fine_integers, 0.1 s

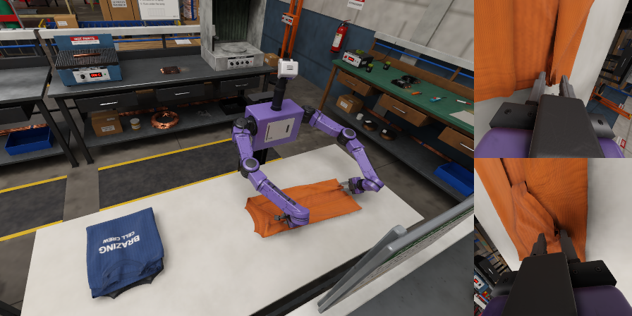R 566 -184 864, -47 15 -87, 87 -8 -48, 30. L 508 296 860, -64 -11 -76, -77 7 64, 30. Base. Camera 1046 -778 1909, -65 35 -67, 42 91 7
56611,-18364,86416,-20068,-17746,3615,3008,50830,29637,85962,17434,-17961,-5212,3046,0,0,0

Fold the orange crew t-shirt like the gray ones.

57784,-18671,87850,-20694,-18443,3077,3008,52317,29304,87408,17837,-18726,-4698,3046,27,0,0
